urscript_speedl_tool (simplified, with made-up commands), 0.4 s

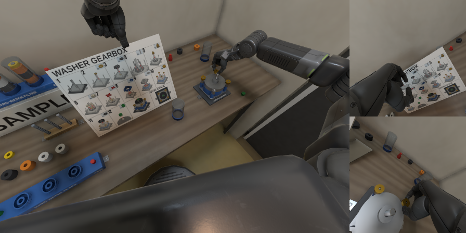R 222 478 547, 0 100 0, -45 0 89, 8, tips 13 31 124, 16 64 126, 7 45 63, -10 43 56, -22 42 51. L -151 224 363, 1 100 0, 60 0 -80, 6, tips 17 -32 106, 18 -62 108, 6 -44 75, -10 -40 66, -22 -39 59. Base. Head -12 59. Camera 567, 0 87 49, 100 0 0

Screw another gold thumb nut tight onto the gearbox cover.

right: speedl(in_tool([-0.002, 0.000, 0.000, 0.01, -0.01, 0.42]), a=5)
right: rq_move(255)
right: set_thumb([0.003, 0.002, 0.000])
right: set_index([0.000, 0.000, 0.000])
right: set_middle([0.000, 0.000, 0.000])
right: set_ring([0.000, 0.000, 0.000])
right: set_little([0.000, 0.000, 0.000])
left: speedl(in_tool([0.000, 0.000, 0.000, 0.00, 0.00, 0.00]), a=5)
left: rq_move(240)
left: set_thumb([0.000, 0.000, 0.000])
left: set_index([0.000, 0.000, 0.000])
left: set_middle([0.000, 0.000, 0.000])
left: set_ring([0.000, 0.000, 0.000])
left: set_little([0.000, 0.000, 0.000])
set_base([0.000, 0.000, 0.000])
set_head([0.00, 0.00])
